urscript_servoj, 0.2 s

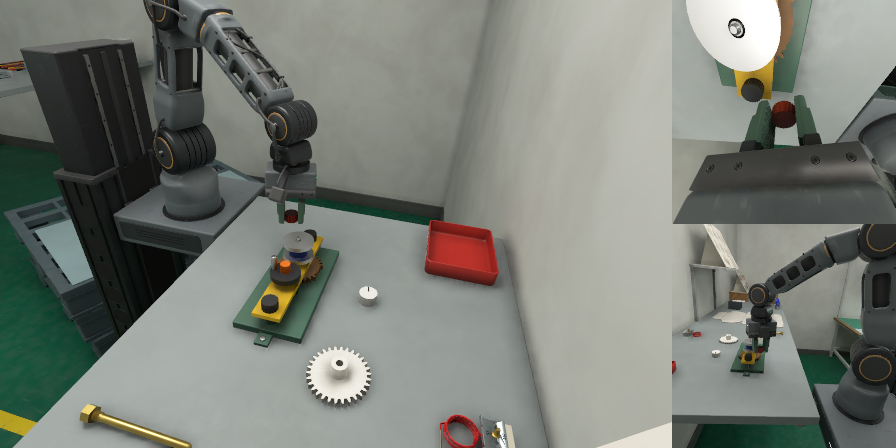R joints 23 5 121 0 55 -130, 389 -138 96, -1 0 -100, -95 -31 1, 27. Torso joints 479. Base. Camera 621 -750 482, -19 83 -53, 97 25 5
servoj([0.3954, 0.0890, 2.1077, -0.0086, 0.9520, -2.2741])
rq_move(182)
set_torso([0.479])
set_base([0.000, 0.000, 0.0000])

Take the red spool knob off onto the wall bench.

servoj([0.3141, 0.0503, 2.2606, -0.0080, 0.8384, -2.1872])
rq_move(255)
set_base([0.000, 0.000, -0.0002])
